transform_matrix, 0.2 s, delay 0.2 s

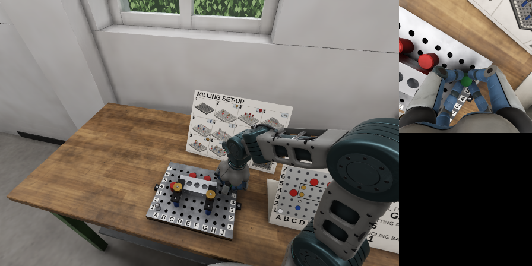R 425 166 909, 10 6 -99, -25 -97 -8, 20, tips 0 -18 157, 21 0 157, 0 21 157, -19 0 157. Base. Head 14 43. Camera 20 184 1549, 71 18 -68, 25 -97 0
matrix: 0.964 -0.249 0.098 0.425 -0.255 -0.965 0.059 0.166 0.080 -0.081 -0.994 0.909; gripper: 0.020; thumb: 0.000 -0.018 0.157; index: 0.021 0.000 0.157; middle: 0.000 0.021 0.157; ring: -0.019 0.000 0.157
base: 0.000 0.000 0.000
head: 0.249 0.751

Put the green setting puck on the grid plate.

matrix: 0.964 -0.248 0.098 0.425 -0.255 -0.965 0.059 0.166 0.080 -0.082 -0.993 0.905; gripper: 0.023; thumb: 0.000 -0.021 0.157; index: 0.023 0.000 0.157; middle: 0.000 0.023 0.157; ring: -0.021 0.000 0.157
head: 0.247 0.752
